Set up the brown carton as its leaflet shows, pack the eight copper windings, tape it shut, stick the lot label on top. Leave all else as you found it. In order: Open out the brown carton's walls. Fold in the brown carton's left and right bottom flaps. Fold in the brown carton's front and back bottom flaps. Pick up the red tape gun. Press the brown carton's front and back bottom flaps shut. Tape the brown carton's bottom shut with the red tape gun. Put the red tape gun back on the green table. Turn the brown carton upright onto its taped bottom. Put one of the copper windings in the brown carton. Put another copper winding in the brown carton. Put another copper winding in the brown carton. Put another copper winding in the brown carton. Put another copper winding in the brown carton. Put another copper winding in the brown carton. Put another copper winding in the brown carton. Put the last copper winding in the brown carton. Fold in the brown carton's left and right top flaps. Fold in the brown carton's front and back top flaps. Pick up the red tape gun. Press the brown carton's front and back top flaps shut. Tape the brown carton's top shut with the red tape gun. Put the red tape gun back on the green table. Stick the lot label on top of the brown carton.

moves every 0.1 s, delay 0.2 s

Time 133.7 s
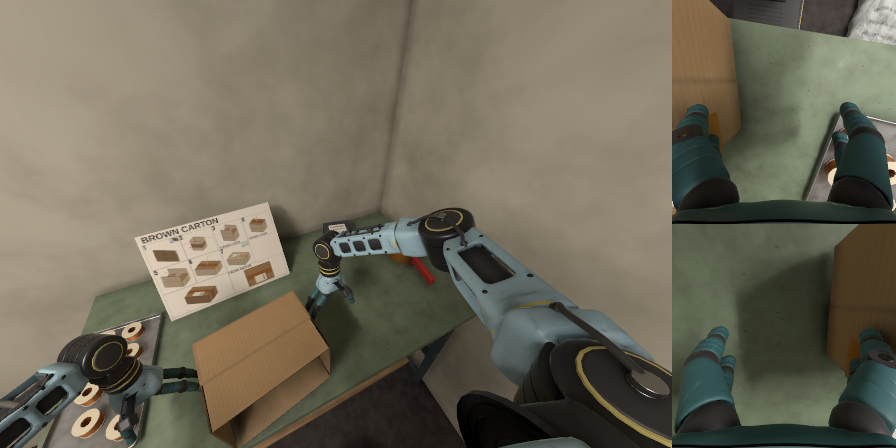C539 R498662352503598479417491445112t518434631i519584621m481583622r481434631e553570328 L402662286518598489419509442112t519566631i519416622m481417622r481566631e386587218 E473538

Ri500487506m500488506 Li500513507m500512506
Rm500493503
R501499498i500496502
hold
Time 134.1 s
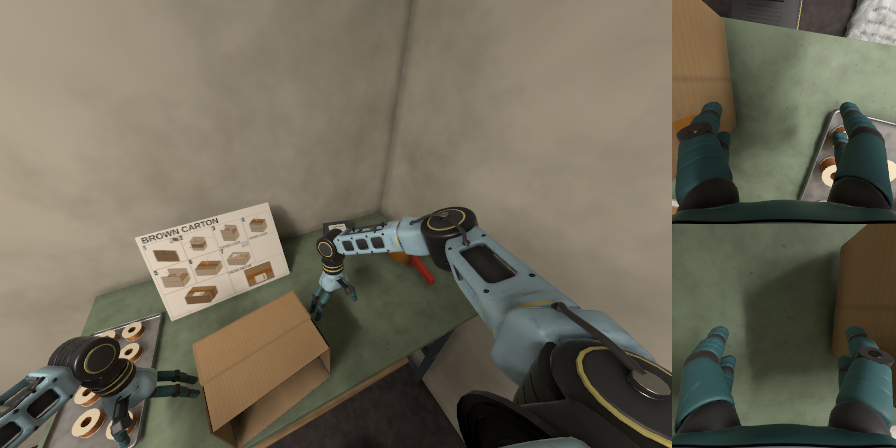C539 R499662353503598479417491445112t518434631i519568630m481569630r481434631e553570327 L401662285518598489419509442112t519566631i519431630m481432630r481566631e386587217 E473538

L501499499i500501500
R501499498
L502499500
R502499499
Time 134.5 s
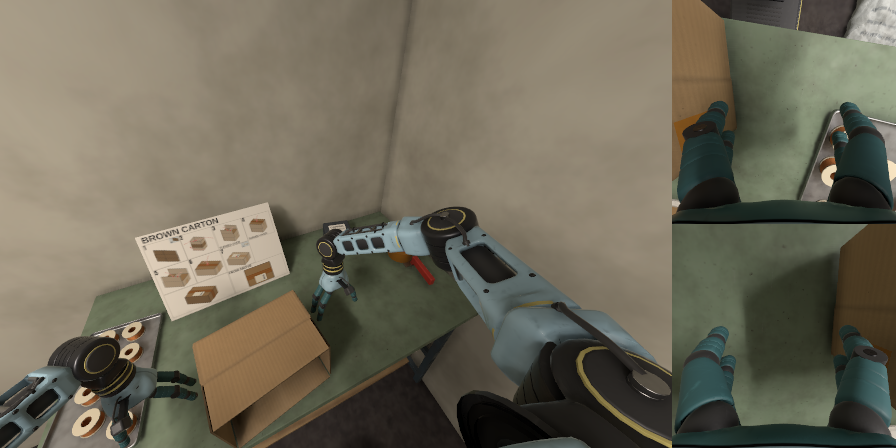C539 R499662353503598479417491445112t518434631i519566631m481567631r481434631e553570328 L401662286518598489419508442112t519566631i519434631m481433631r481566631e386587218 E473538

hold
hold
hold
L500500499
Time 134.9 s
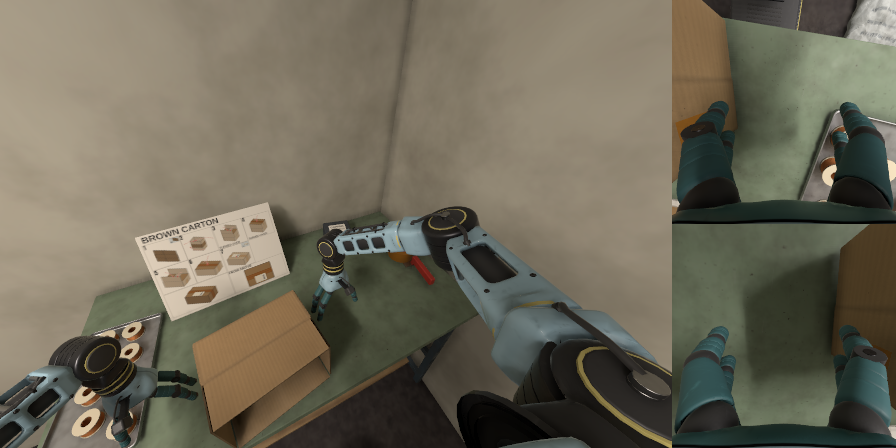C539 R499662353503598479417491445112t518434631i519566631m481567631r481434631e554570328 L401662286518598489419508442112t519566631i519434631m481434631r481566631e386587218 E473538

R500501499 L500501499
R500503498e497505500 L500503499e500504502
R501503498 L501503499
hold
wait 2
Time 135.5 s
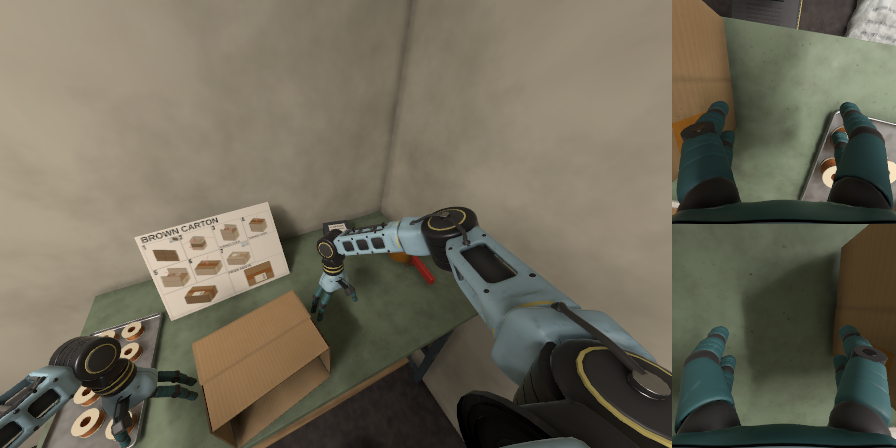C539 R499662353503598479417491445112t518434631i519566631m481567631r481434631e553570328 L401662286518598489419508442112t519566631i519434631m481434631r481566631e386587218 E473538

R506493498510500504500 L501493492508499508500
R511487496520500509500 L502487485516499516500
R515482493528499513500 L504481479523499522500
R516480490530499515500 L507480477525499523500
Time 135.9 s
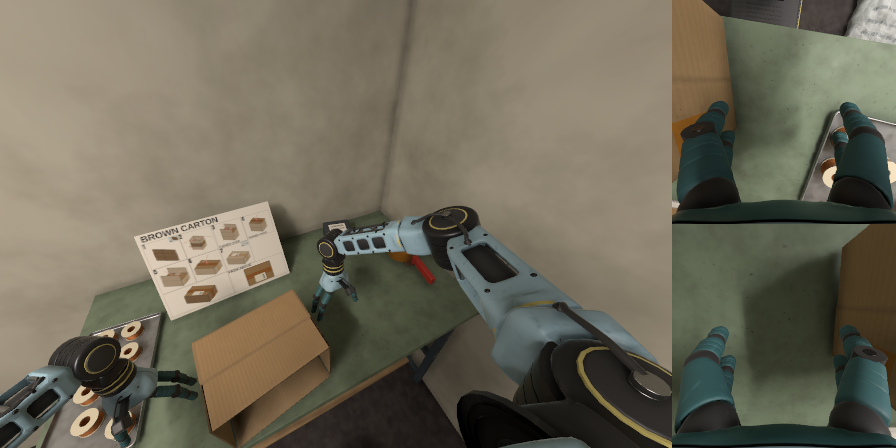C539 R500661353502599485417493444112t518434631i519566631m481567631r481434631e560567327 L401661285514599493419507442112t519566631i519434631m481434631r481566631e385585212 E473538

R513482491530500516500 L507482480525498523500
R510486492530500516500 L506486484525498522500
R507491494529500517500 L504490489526499522500
R505493495529501518500 L504493491527499521500
